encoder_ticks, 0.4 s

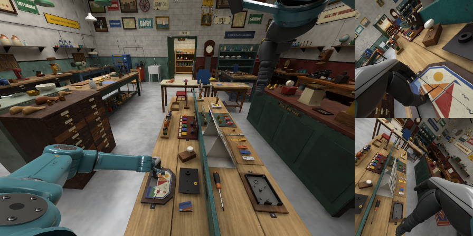R joints 118 -7 -60 59 62 -110 58, 484 46 589, 0 0 -100, 100 0 0, 96, tips 15 -12 123, 21 106 124, 4 106 125. L joints 44 64 -76 94 19 -49 88, 467 428 31, 5 2 -100, -89 -45 -5, 46, tips 15 -12 125, 21 -74 126, 4 -73 126. Torso joints 438. Base. Camera 108 50 663, 74 48 -47, 55 -84 0
3393,1971,1371,2718,2757,797,2703,96,15,-12,123,21,106,124,4,106,125,2544,2778,1182,3114,2263,1488,3046,46,15,-12,125,21,-74,126,4,-73,126,438,0,0,2048

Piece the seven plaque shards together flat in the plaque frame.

3393,1970,1371,2717,2757,797,2703,96,15,-12,123,21,106,124,4,106,125,2542,2774,1183,3106,2262,1492,3046,48,15,-11,125,21,-75,126,4,-75,126,438,0,0,2048
